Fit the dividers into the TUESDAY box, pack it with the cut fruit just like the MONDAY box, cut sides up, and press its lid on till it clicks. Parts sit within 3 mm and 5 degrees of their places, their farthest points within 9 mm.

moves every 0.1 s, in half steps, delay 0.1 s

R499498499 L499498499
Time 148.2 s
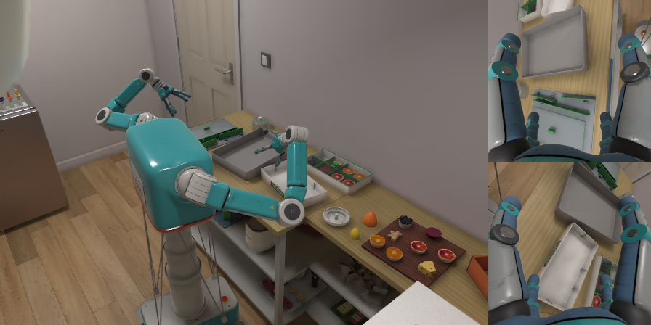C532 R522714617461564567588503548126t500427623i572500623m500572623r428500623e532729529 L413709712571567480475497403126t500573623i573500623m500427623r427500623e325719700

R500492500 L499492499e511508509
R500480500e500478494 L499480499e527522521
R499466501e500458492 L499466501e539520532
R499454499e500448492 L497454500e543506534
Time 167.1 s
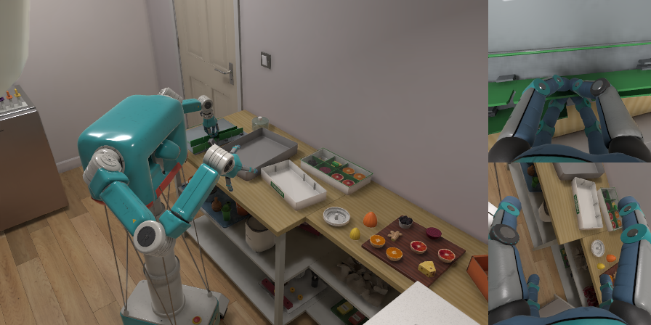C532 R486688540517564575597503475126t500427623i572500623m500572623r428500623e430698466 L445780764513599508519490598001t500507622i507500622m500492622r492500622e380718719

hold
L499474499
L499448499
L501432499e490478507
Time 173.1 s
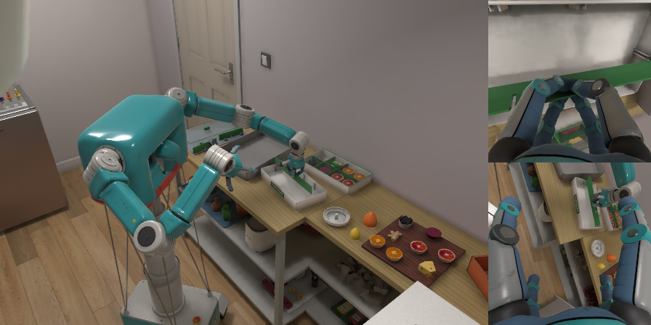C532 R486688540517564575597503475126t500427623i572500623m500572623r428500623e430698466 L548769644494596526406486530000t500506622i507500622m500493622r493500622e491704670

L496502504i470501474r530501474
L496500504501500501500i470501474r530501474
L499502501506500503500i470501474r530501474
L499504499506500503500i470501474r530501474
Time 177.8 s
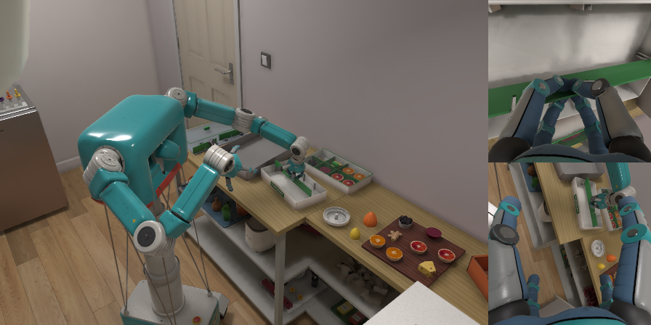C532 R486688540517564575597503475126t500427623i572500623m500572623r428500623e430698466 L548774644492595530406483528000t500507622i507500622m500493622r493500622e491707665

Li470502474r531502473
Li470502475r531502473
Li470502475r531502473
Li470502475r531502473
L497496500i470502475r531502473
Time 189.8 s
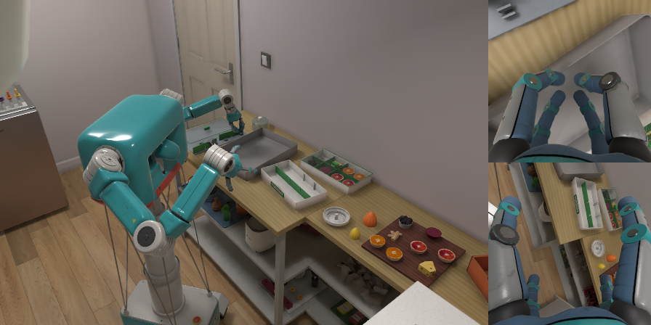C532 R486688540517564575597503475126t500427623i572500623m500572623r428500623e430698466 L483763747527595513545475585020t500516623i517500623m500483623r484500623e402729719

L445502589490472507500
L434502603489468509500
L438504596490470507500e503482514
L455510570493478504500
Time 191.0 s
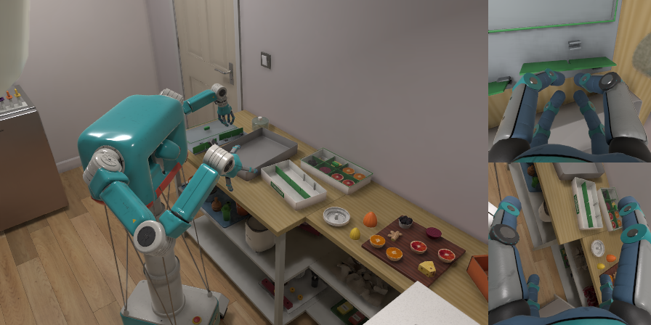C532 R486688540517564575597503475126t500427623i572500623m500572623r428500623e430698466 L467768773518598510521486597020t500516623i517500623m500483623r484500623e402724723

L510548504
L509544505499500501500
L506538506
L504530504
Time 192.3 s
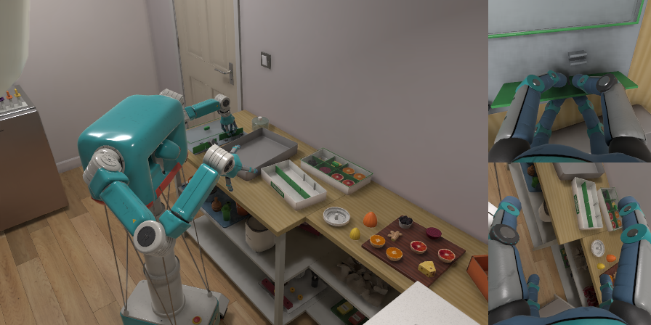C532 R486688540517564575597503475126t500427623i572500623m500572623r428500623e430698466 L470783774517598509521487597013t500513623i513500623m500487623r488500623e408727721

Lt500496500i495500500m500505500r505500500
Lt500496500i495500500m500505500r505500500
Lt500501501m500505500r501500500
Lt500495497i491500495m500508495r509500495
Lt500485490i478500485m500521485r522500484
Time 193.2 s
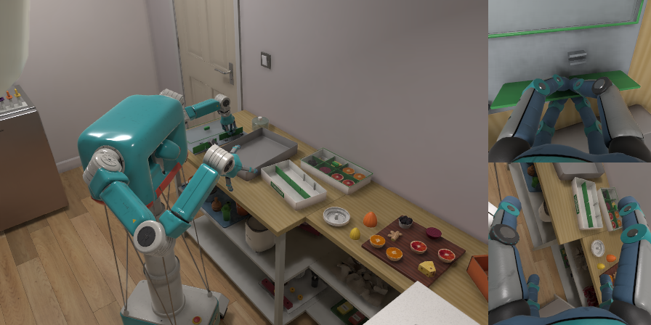C532 R486688540517564575597503475126t500427623i572500623m500572623r428500623e430698466 L470783774517598509521487597001t500507621i507500622m500493622r493500622e408727721

L499488501
L497490500
hold
hold
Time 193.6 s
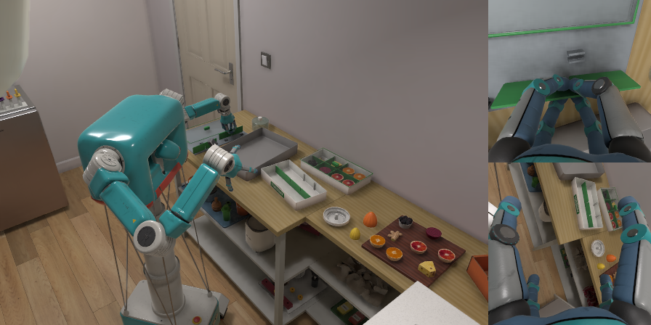C532 R486688540517564575597503475126t500427623i572500623m500572623r428500623e430698466 L470781774517598509521487597001t500507621i507500622m500493622r493500622e407727721

hold
L500474500
L501448499e494490506
L501432499e495486509
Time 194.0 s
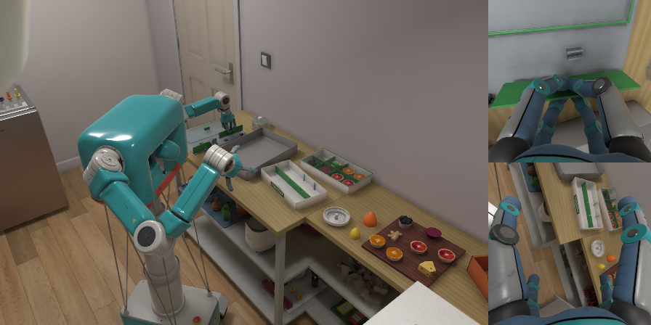C532 R486688540517564575597503475126t500427623i572500623m500572623r428500623e430698466 L470776774517598510521487597001t500507621i507500622m500493622r493500622e406725722

L503428494500504500500
L515428476500518503500
L527434454503532506500
L540456436506546508500
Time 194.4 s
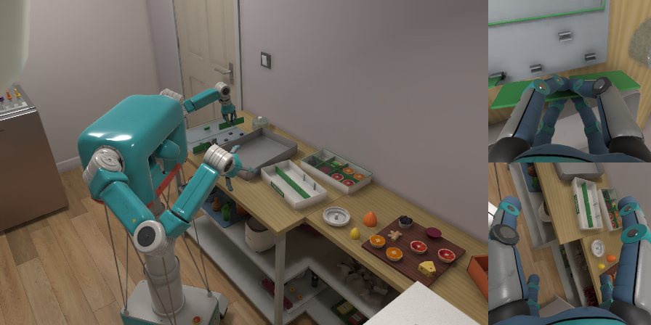C532 R486688540517564575597503475126t500427623i572500623m500572623r428500623e430698466 L473761769516598509534486593001t500507621i507500622m500493622r493500622e405721725

L547478423506556511500
L551490418503560511500
L551494418503562511500e530496504
L549494417504562510500e535496504
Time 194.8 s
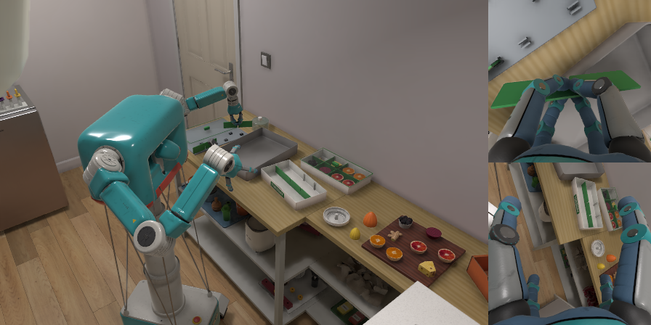C532 R486688540517564575597503475126t500427623i572500623m500572623r428500623e430698466 L483758752512599506571487569001t500507621i507500622m500493622r493500622e410719727

L549492417503562508500e540492505
L551492418502560510500e545490505
L551494418502560510500
L551496418500560508500
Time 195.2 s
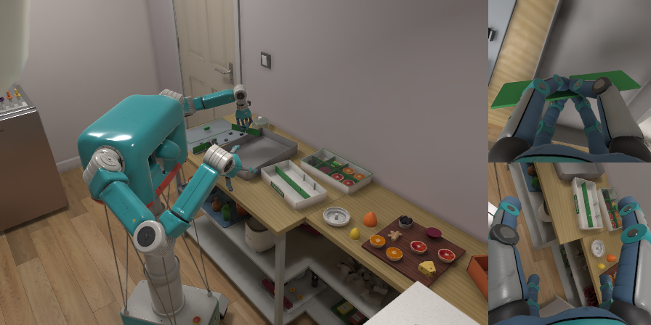C532 R486688540517564575597503475126t500427623i572500623m500572623r428500623e430698466 L495757734508600504595492529001t500507621i507500622m500493622r493500622e420716728

L551496418500562508500
L549494420499562507500e560470504
L549496420499560507500e564470500
L549498420499560507500e568486487
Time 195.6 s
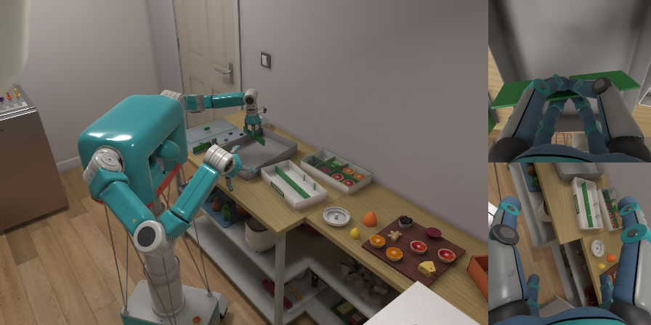C532 R486688540517564575597503475126t500427623i572500623m500572623r428500623e430698466 L505757716503600502598497483001t500507621i507500622m500493622r493500622e433711728

L549498420497560506500e569500477
L549498420497560506500e570504470
L549500420496560504500
L549500420494562506500
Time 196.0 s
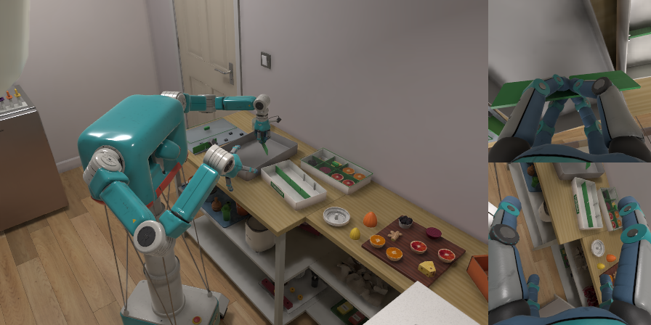C532 R486688540517564575597503475126t500427623i572500623m500572623r428500623e430698466 L515757700499600500584500445001t500507621i507500622m500493622r493500622e445711724

L549502420494562506500
L552502420494560503500
L552502420494560503500
L549502420494562503500
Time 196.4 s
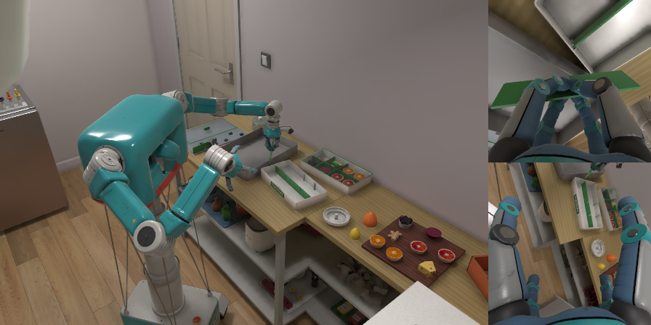C532 R486688540517564575597503475126t500427623i572500623m500572623r428500623e430698466 L526757682495600497550499413001t500507621i507500622m500493622r493500622e461712714

L549504420492562503500e562506435
L549504420492560503500e559504429
L549504420492560503500
L549506423492560500500
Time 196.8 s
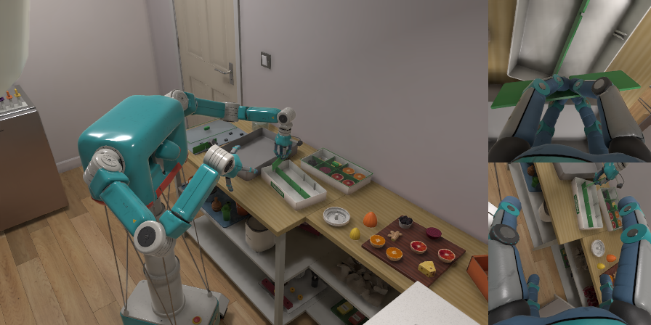C532 R486688540517564575597503475126t500427623i572500623m500572623r428500623e430699466 L537759664491599494506495400001t500507621i507500622m500493622r493500622e475712700

L544512428492556500500i468500471m500531473r531500474
L530518451494538500500
L515524476497520500500
L504516493499508499500
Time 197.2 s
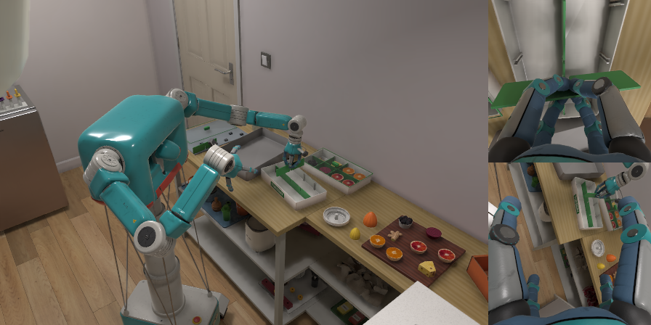C532 R486688540517564575597503475126t500427623i572500623m500572623r428500623e430698466 L546763650487599493471489405001t500507621i507500622m500493622r493500622e485710684

L500504497
hold
hold
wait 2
L497496503
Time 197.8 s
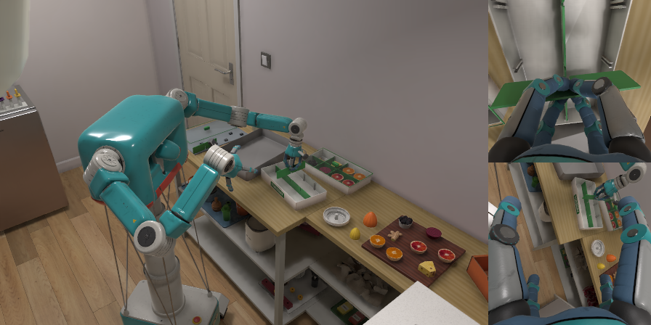C532 R486688540517564575597503475126t500427623i572500623m500572623r428500623e430698466 L546764650488599493470489405001t500507621i507500622m500493622r493500622e485710683

L497494503
hold
hold
hold
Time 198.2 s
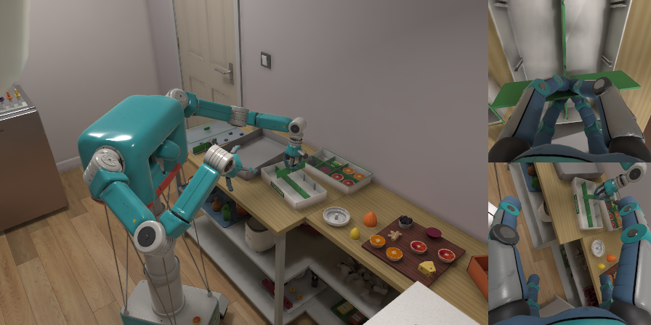C532 R486688540517564575597503475126t500427623i572500623m500572623r428500623e430698466 L546764650488599493470489405001t500507621i507500622m500493622r493500622e485710683

L499512499503504500500
L499526499507506498500
L499528499
L497520500
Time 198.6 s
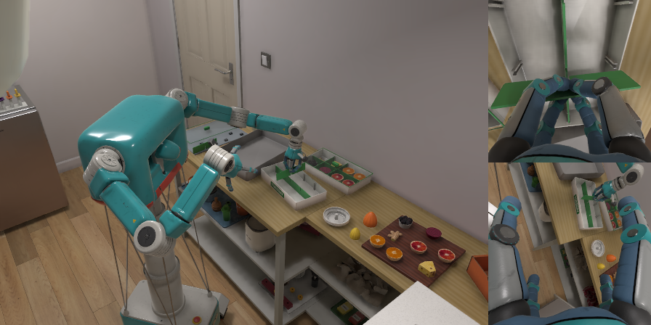C532 R486688540517564575597503475126t500427623i572500623m500572623r428500623e430698466 L546768650488599496468492406001t500507621i507500622m500493622r493500622e485711682

L496510499t500481486r530500475
L494502497
L497502500497500506500
L500504503495500509500
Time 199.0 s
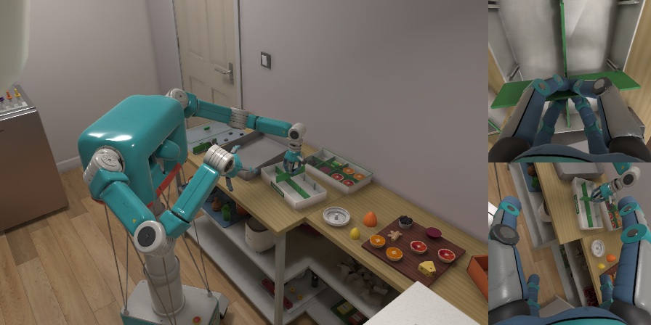C532 R486688540517564575597503475126t500427623i572500623m500572623r428500623e430698466 L545770650487599495468491406001t500507621i507500622m500493622r493500622e485712681

L500504500495500509500
L499502501497500506500
L499502501
L497504500
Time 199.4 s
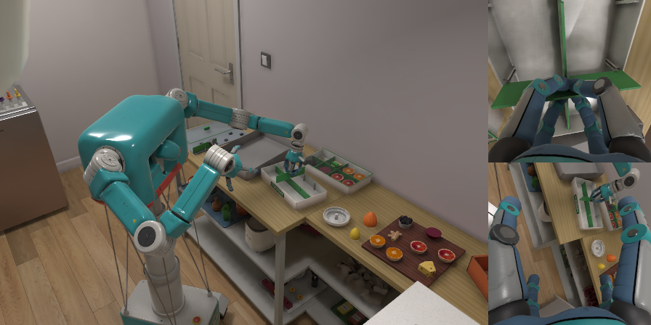C532 R486688540517564575597503475126t500427623i572500623m500572623r428500623e430698466 L546772650482598493468487406001t500507621i507500622m500493622r493500622e487711678

L497508500
L497512500
L497514500
L497512500
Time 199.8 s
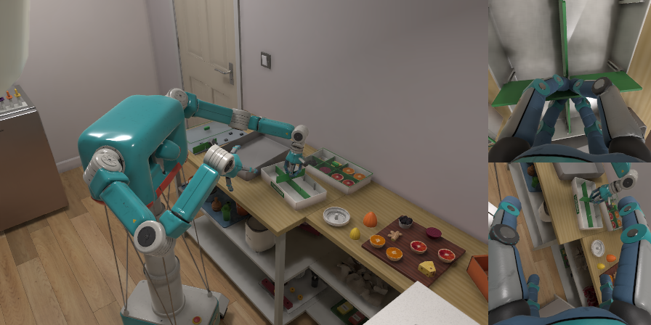C532 R486688540517564575597503475126t500427623i572500623m500572623r428500623e430698466 L546774650482598493468487406001t500507621i507500622m500493622r493500622e487711677

L496508499
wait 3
L497498500
Lt500485490i474500479m500525480r524500482
Lt500495497i490500494m500510494r509500495
Lt500501500i501500500m500499500r499500500
